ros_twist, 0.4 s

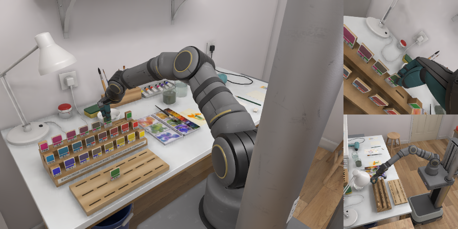R 682 -24 125, 3 -2 -100, 100 -1 3, 0, tips 12 35 105, 17 47 105, 3 47 105. Base. Camera -129 366 634, 64 -59 -49, -67 -75 2

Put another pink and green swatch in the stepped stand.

twist: {linear: {x: 0.000, y: 0.000, z: -0.010}, angular: {x: 0.00, y: 0.00, z: 0.00}}
gripper: {position: 0.000}
thumb: {thumb_x: -0.003, thumb_y: 0.000, thumb_z: -0.001}
index: {index_x: 0.000, index_y: -0.002, index_z: 0.001}
middle: {middle_x: 0.000, middle_y: -0.002, middle_z: -0.001}
cmd_vel: {linear: {x: 0.000, y: 0.000}, angular: {z: 0.000}}
